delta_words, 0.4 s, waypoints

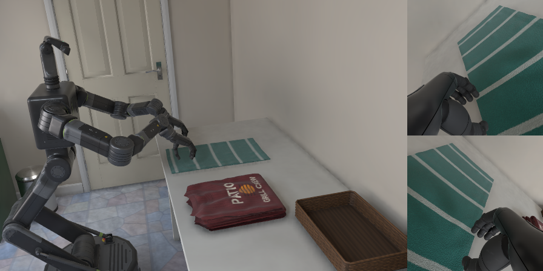R -145 795 1694, 2 100 0, 98 -2 20, 45, tips 15 17 124, 21 77 125, 4 76 125, -12 78 122, -28 80 109. L -192 795 1926, 1 100 1, -98 1 -20, 45, tips 15 -17 125, 21 -77 125, 4 -77 125, -12 -78 122, -28 -79 109. Base. Camera 1667, -2 38 93, 100 7 0

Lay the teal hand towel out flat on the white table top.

R right 3 down 40 away 1 tipleft 1 close 1t500501500i500500500m500500500l500500500 L right 2 down 40 away 1 tipaway 0 open 1t500500500i500500500m500500500r500500500l500500500 B501500500
